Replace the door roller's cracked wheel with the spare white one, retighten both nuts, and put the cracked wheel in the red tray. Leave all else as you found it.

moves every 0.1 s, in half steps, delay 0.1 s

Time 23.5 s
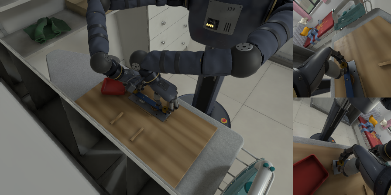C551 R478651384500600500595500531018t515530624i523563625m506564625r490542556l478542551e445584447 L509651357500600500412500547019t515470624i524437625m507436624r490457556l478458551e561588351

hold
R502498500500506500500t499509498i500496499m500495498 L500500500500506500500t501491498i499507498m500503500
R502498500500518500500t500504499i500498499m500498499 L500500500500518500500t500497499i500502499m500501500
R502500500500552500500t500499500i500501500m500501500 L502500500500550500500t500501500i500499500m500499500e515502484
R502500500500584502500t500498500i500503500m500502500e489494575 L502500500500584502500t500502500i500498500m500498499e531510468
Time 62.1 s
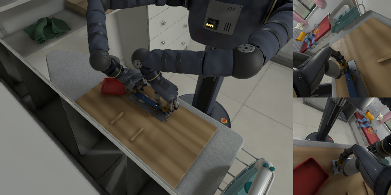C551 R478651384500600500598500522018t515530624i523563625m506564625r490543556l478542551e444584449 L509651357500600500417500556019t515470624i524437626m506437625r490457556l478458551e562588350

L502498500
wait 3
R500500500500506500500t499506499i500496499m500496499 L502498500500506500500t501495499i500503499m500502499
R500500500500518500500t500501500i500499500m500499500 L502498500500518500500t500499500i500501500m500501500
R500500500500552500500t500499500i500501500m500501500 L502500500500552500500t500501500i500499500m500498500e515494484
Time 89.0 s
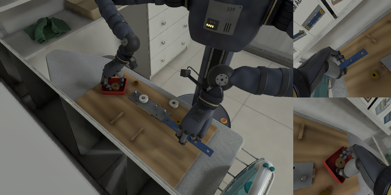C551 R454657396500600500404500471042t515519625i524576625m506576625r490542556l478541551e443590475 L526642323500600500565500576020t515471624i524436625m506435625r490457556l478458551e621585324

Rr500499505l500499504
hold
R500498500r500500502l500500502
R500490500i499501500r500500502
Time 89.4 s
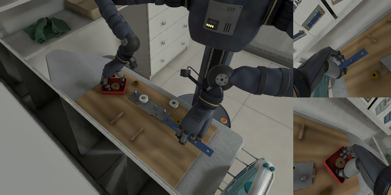C551 R454657396500600500404500471047t515516624i524580625m506577625r490540562l478540556e443590475 L525642323500600500565500576020t515471624i524436625m506435625r490457556l478458551e621585324

R500480500i499499500r500500502
R500464500i500498500r500500502l501500502
R502454500500498500500r500500502
R513452495500492500500r500500502e499478502
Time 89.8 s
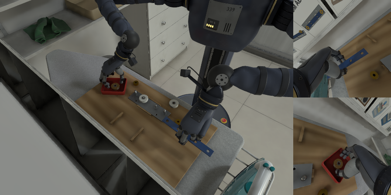C551 R454651396500600500405500470047t515516624i524578625m506577625r490540565l479540558e444588476 L525642323500600500565500576020t515471624i524436625m506435625r490457556l478458551e621585324

R528460489500482500500l500500501
R549476480500466500500
R565490472500456500500
R573496470500450500500
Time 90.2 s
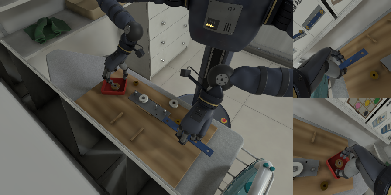C551 R463645392500600500413500450047t515516624i524578625m506577625r490540566l479540559e443586474 L525642323500600500565500576020t515471624i524436625m506435625r490457556l478458551e621584324

R575498468500446500500
R577500470500446498500
R579500469500446498500e499498467
R579500467500446500500e497494462
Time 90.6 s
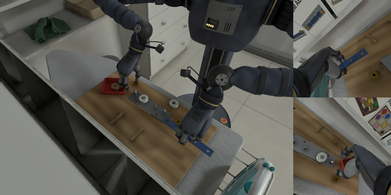C551 R480645386500600501440500420047t515516624i524578625m506577625r490540566l479540559e443586468 L525642323500600500565500576020t515471624i524436625m506435625r490457556l478458551e621584324

R577500468500446500500e499496459
R577500468500446498500e499500461
R577500468500446498500e500498457
R577498468498446499500
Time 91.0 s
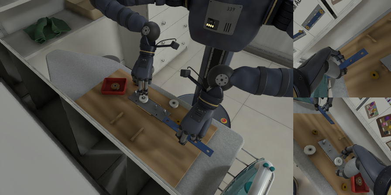C551 R494645380500600501471501404047t515516624i524578625m506577625r490540566l479540559e443586460 L525642323500600500565500576020t515471624i524436625m506435625r490457556l478458551e621585324

R577500470500446498500
R577500470500446498500
R575500470500448500500
R565506472500456500500e511494444
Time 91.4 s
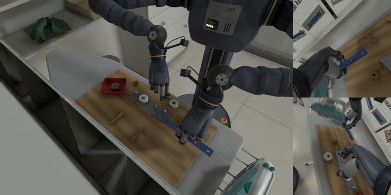C551 R512645372499600501515501401047t515516624i524578625m506577625r490540566l479540559e445585445 L525642323500600500565500576020t515471624i524436625m506435625r490457556l478458551e621585324

R552510477500464498500e512494454
R532514488500478498500
R513512495498490499500
R504508499
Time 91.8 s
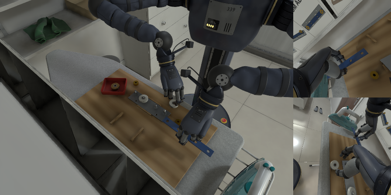C551 R520647369500600500533500406047t515516624i524578625m506577625r490540566l479540559e447585439 L526642323500600500565500576020t515471624i524436625m506435625r490457556l478458551e621585324

R500502500500500500500
hold
R500500500
Rt500496500i500504500m500504500
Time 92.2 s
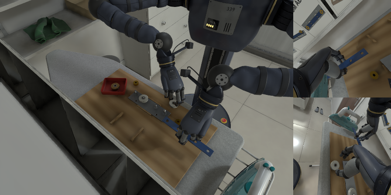C551 R520648369500600500533500406047t515516624i524578625m506577625r490540566l479540559e447586438 L526642323500600500565500576020t515471624i524436625m506435625r490457556l478458551e621584324

R500508502
R499516504
R499526504
R501534504
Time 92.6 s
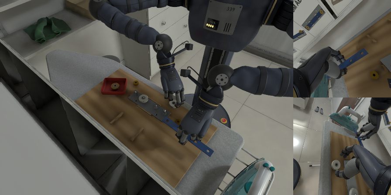C551 R520650369500600500533500406054t515512624i524582625m506581625r490540566l479540559e447587438 L525642323500600500565500576020t515471624i524436625m506435625r490457556l478458551e621584324

R500534502
R500528502
R500520502
R500514502
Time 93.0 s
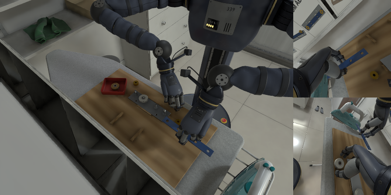C551 R520657370500600500533500406054t515512624i524582625m506581625r490540566l479540559e447591439 L525642323500600500565500576020t515471624i524436625m506435625r490457556l478458551e621584324

R500508500
hold
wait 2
Rt500509500i500492500m500492500
Rt500512500i500488500m500488500
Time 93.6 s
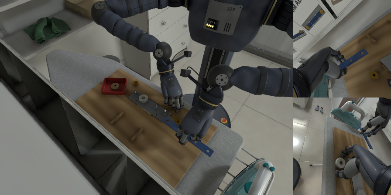C551 R520658370500600500533500406054t515512624i524582625m506581625r490540566l479540559e447593439 L525642323500600500565500576020t515471624i524436625m506435625r490457556l478458551e621584324

Rt500507500i500492500m500492500
Rt501505499i500498499m500498499
Rt501509498i499498499m500497498r500500497l500500498
Rt501511497i499496499m500496498l501500497
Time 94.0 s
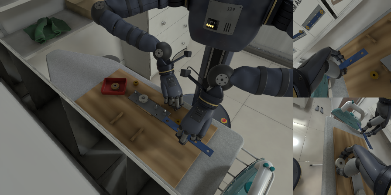C551 R520658370500600500533500406036t515522624i524572625m506573625r490540566l479540559e447593439 L525642323500600500565500576020t515471624i524436625m506435625r490457556l478458551e621584324

Rt500509499m500495499r500500497
Rm500494499r500500497l501501498
Ri500495500r500500497l500500498
Rt500510498m500493499r500500497l500500498
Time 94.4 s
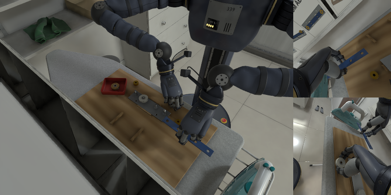C551 R520658370500600500533500406033t515523624i523571625m506572625r490540562l479540556e447593439 L525642323500600500565500576020t515471624i524436625m506435625r490457556l478458551e621584324

R500496500t500511497i500495499r500500497l500500498
R500492500
R500486500t500511498r500501498l500501498
R500480500
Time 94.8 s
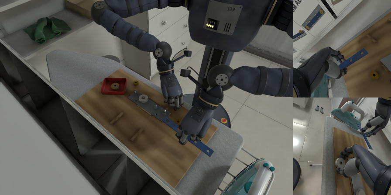C551 R520657370500600500533500406033t515523624i524571625m506572625r491540559l479540553e447592439 L525642323500600500565500576020t515471624i524436625m506435625r490457556l478458551e621584324

R500472500
R500464502r499501499l500501498
R500462500e498470500
R500470500
